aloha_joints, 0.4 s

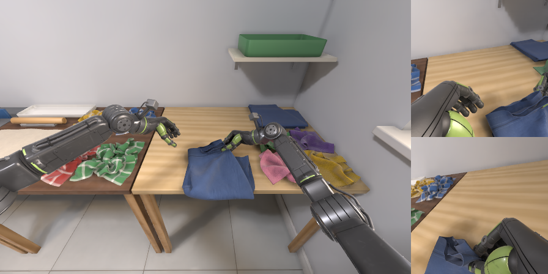R joints 54 20 -33 59 80 -64 22, 633 -76 849, -24 77 -59, 97 18 -16, 0, tips 16 35 126, 23 51 126, 2 49 127, -13 47 122, -27 49 110. L joints 77 46 -73 92 75 -49 58, 595 118 930, -1 -58 -82, -100 1 1, 50, tips 15 -14 124, 21 -79 125, 4 -79 125, -13 -80 121, -27 -82 110. Torso joints 337. Base. Head 0 38. Camera 110 0 1318, 79 0 -62, 0 -100 0
[1.339, 0.799, -1.272, 1.614, 1.301, -0.857, 1.014, 0.52, 0.015, -0.014, 0.124, 0.021, -0.079, 0.125, 0.004, -0.079, 0.125, -0.013, -0.080, 0.121, -0.027, -0.082, 0.110, 0.935, 0.351, -0.571, 1.029, 1.390, -1.109, 0.380, 0.00, 0.016, 0.035, 0.126, 0.023, 0.051, 0.126, 0.002, 0.049, 0.127, -0.013, 0.047, 0.122, -0.027, 0.049, 0.110, 0.337, 0.000, 0.000, 0.000, -0.001, 0.662]

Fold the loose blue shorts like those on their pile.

[1.339, 0.798, -1.272, 1.613, 1.299, -0.857, 1.015, 0.51, 0.015, -0.015, 0.124, 0.021, -0.079, 0.125, 0.004, -0.079, 0.125, -0.013, -0.080, 0.121, -0.027, -0.082, 0.110, 0.914, 0.370, -0.581, 1.079, 1.332, -1.114, 0.662, 0.00, 0.019, 0.072, 0.109, 0.019, 0.032, 0.117, 0.005, 0.039, 0.121, -0.013, 0.047, 0.122, -0.027, 0.049, 0.110, 0.337, 0.000, 0.000, 0.000, -0.001, 0.662]
